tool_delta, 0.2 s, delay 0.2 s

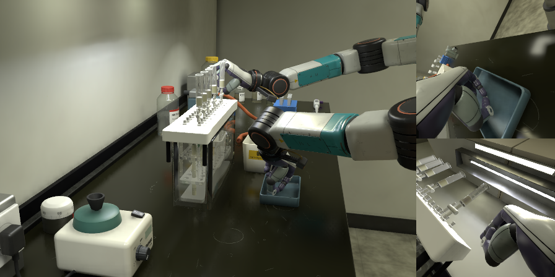R -4 221 1226, -88 44 -18, -38 -88 -26, 0, tips 22 45 80, 18 50 119, 6 37 87, -9 31 78, -20 32 71. L 170 441 981, -19 97 12, -59 -1 -81, 0, tips 17 -38 104, 20 -55 103, 7 -33 78, -9 -30 71, -18 -31 63. Camera 441, 0 29 96, 100 -1 0

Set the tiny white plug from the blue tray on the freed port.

R500500499500500500500t500500500i500499500m500500501r500500500l501500500 L500501499500500500502t500506500i498491502m499498505r500499504l501500506
